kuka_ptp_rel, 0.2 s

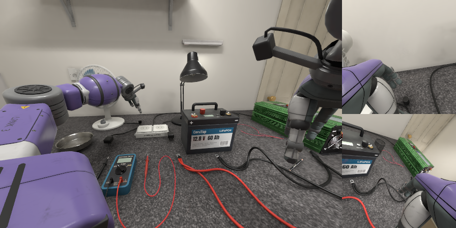R joints 136 12 -62 100 69 -115 78, 482 38 230, 0 0 -100, 100 0 0, 96, tips 15 -12 123, 21 106 124, 4 106 125, -13 107 122. L joints 15 105 15 67 73 -52 69, 516 711 142, 38 4 -93, -31 -94 -17, 61, tips 15 -10 125, 24 -87 126, 6 -86 125, -10 -40 66. Torso joints 337. Base. Head 46 20. Camera 176 67 358, 66 67 -34, 72 -70 0

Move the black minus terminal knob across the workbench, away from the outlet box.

L: PTP_REL {A1 -8.51, A2 2.09, A3 1.54, A4 -4.51, A5 2.36, A6 4.52, A7 4.35}
L: GRIP(40.7)
L: SET_thumb({thumb_x 0.0, thumb_y -6.4, thumb_z -0.1})
L: SET_index({index_x 0.0, index_y 6.2, index_z 0.1})
L: SET_middle({middle_x 0.0, middle_y 7.6, middle_z 0.0})
